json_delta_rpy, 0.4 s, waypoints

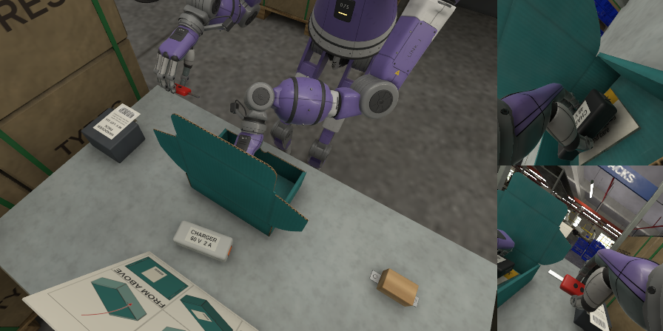R 481 -252 193, 43 6 -90, 90 6 43, 28, tips 15 26 124, 21 68 125, 4 69 125, -12 63 122. L 558 11 54, 19 35 -92, -98 0 -21, 53, tips 15 -12 124, 21 -80 125, 3 -80 125, -13 -81 122. Base. Camera 836 194 702, -43 -27 -86, -55 83 2

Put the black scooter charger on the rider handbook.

{"right": {"position": {"x": 0.0, "y": 0.0, "z": 0.3}, "rotation": {"roll": 0.1, "pitch": -0.1, "yaw": 0.0}, "grip": 0.14, "thumb": {"thumb_x": -0.4, "thumb_y": 9.0, "thumb_z": -2.0}, "index": {"index_x": -0.3, "index_y": -4.9, "index_z": -1.0}, "middle": {"middle_x": 0.1, "middle_y": -3.9, "middle_z": -1.1}}, "left": {"position": {"x": -0.4, "y": -0.2, "z": -19.1}, "rotation": {"roll": -0.1, "pitch": 0.0, "yaw": -0.1}, "grip": 0.43, "thumb": {"thumb_x": 0.0, "thumb_y": 1.2, "thumb_z": 0.0}, "index": {"index_x": 0.0, "index_y": -1.0, "index_z": 0.0}, "middle": {"middle_x": 0.1, "middle_y": -1.0, "middle_z": 0.0}, "ring": {"ring_x": 0.0, "ring_y": -0.9, "ring_z": 0.0}}, "base": {"forward": 0.0, "left": -0.1, "turn_left": 0.0}}
